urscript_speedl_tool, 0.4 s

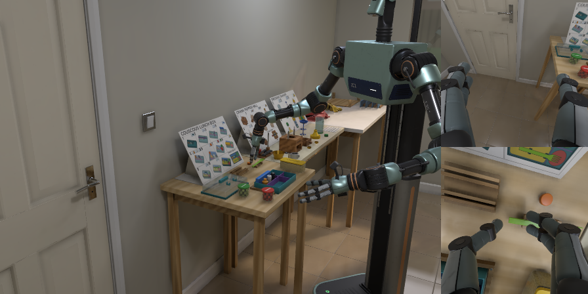R 173 751 2158, -17 98 9, 28 -4 96, 35, tips 0 -27 146, 12 26 147, -12 26 147. L 298 579 1321, -89 32 32, 35 4 93, 126, tips 0 75 145, 12 -74 147, -12 -74 147. Base. Camera 1661, 0 30 95, 100 1 0

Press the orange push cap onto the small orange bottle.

speedl(in_tool([0.069, 0.143, 0.020, -0.01, -0.38, 0.21]), a=5) # right
rq_move(184) # right
set_thumb([0.000, 0.000, 0.000]) # right
set_index([0.000, 0.000, 0.000]) # right
set_middle([0.000, 0.000, 0.000]) # right
speedl(in_tool([0.000, 0.001, 0.001, 0.00, 0.00, 0.00]), a=5) # left
rq_move(0) # left
set_thumb([0.000, 0.000, 0.000]) # left
set_index([0.000, 0.000, 0.000]) # left
set_middle([0.000, 0.000, 0.000]) # left
set_base([0.000, 0.000, 0.000])
